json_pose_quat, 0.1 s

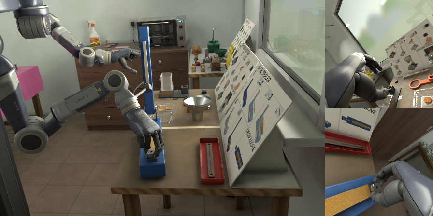R 492 -191 85, -1 0 -100, 68 -73 0, 22, tips 16 27 125, 24 64 126, 6 63 125, -10 42 56, -22 42 51. L 459 377 220, 68 17 -71, -69 -17 -70, 47, tips 15 -16 124, 23 -77 126, 6 -78 126, -10 -40 66, -22 -39 59. Base. Camera 511 -1008 554, 3 93 -37, 100 -6 -7
{"right": {"position": [0.492, -0.191, 0.085], "rotation": [0.000, 0.931, 0.366, -0.003], "gripper": 0.022, "thumb": [0.016, 0.027, 0.125], "index": [0.024, 0.064, 0.126], "middle": [0.006, 0.063, 0.125], "ring": [-0.010, 0.042, 0.056], "little": [-0.022, 0.042, 0.051]}, "left": {"position": [0.459, 0.377, 0.220], "rotation": [0.299, -0.730, 0.568, -0.235], "gripper": 0.047, "thumb": [0.015, -0.016, 0.124], "index": [0.023, -0.077, 0.126], "middle": [0.006, -0.078, 0.126], "ring": [-0.010, -0.040, 0.066], "little": [-0.022, -0.039, 0.059]}, "base": [0.000, 0.000, 0.000]}

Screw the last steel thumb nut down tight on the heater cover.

{"right": {"position": [0.492, -0.190, 0.085], "rotation": [-0.003, 0.821, 0.572, -0.001], "gripper": 0.027, "thumb": [0.015, 0.024, 0.125], "index": [0.024, 0.067, 0.126], "middle": [0.006, 0.067, 0.125], "little": [-0.021, 0.041, 0.052]}, "left": {"position": [0.459, 0.378, 0.220], "gripper": 0.046, "index": [0.023, -0.078, 0.126], "middle": [0.006, -0.077, 0.125], "little": [-0.021, -0.039, 0.059]}}
